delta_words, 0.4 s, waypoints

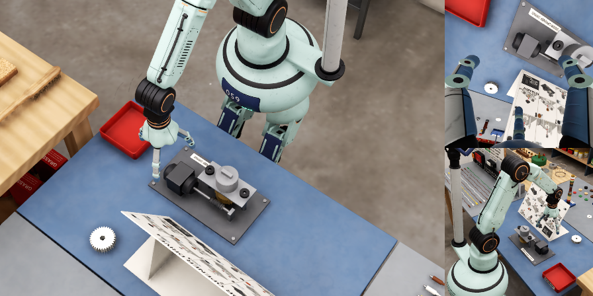R -162 1484 951, 0 100 0, 76 0 -65, 142, tips 0 -79 147, 68 40 147, -68 40 147. Base. Camera 1711, 0 84 55, 100 0 0

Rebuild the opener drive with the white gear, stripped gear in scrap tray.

R right 73 down 11 near 7 tipnear 1 cw 37 close 33t500515500i483490500m517490500 B500500500
